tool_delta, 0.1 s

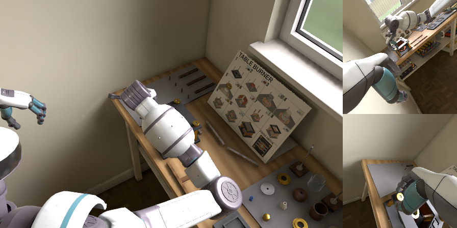R -108 968 865, 0 100 0, 33 0 94, 28, tips 19 34 152, 34 83 155, 9 81 153. L -522 845 712, 1 100 1, -93 1 -36, 58, tips 21 -19 153, 30 -97 154, 6 -97 155. Base. Camera 1100, 0 75 66, 100 0 0

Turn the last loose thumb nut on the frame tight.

R497501498500500449501t500500501i500500500m501503501 L501499500500500500499t500500500i501500500m500500499 B500500500
